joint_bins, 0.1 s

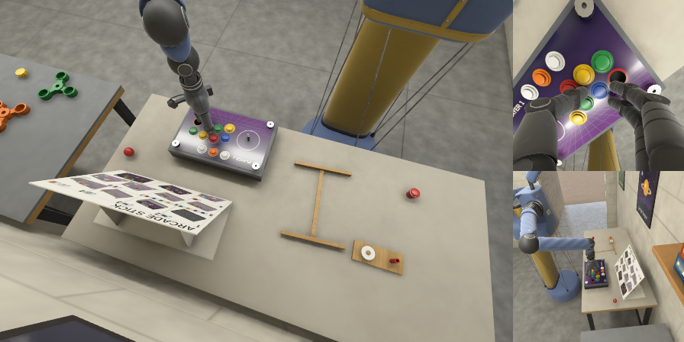R joints 102 71 -124 110 -67 -5 -101, 604 -543 86, 0 0 -100, -67 -74 0, 35, tips 0 -29 177, 15 28 178, -15 28 178. Torso joints 811. Base. Camera 971 -183 765, -36 -17 -92, -40 92 -1

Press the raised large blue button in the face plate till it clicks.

129 129 128 129 125 128 128 58 128 128 128 128 128 128 128 128 128 128 128 128 128
